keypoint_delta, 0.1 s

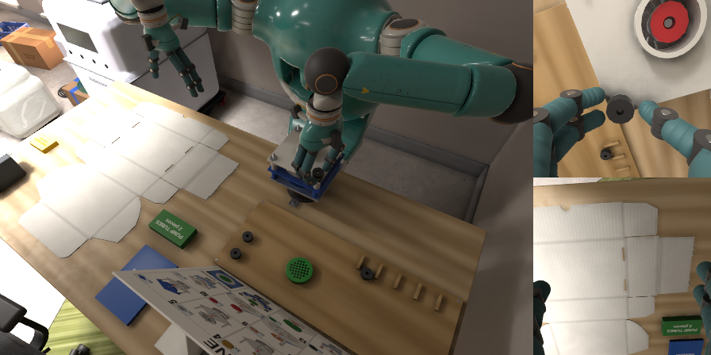R -262 449 709, 0 100 0, 83 0 -56, 126, tips 0 -75 146, 12 74 147, -12 74 147. L 75 518 447, 0 100 0, 81 0 58, 30, tips 0 24 146, 12 -23 146, -12 -23 146. Base. Camera 1406, -5 77 64, 100 7 0

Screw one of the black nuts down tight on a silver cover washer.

R500500500 L499500501480500512520500489t500500500i500500500m500500500 B500500500
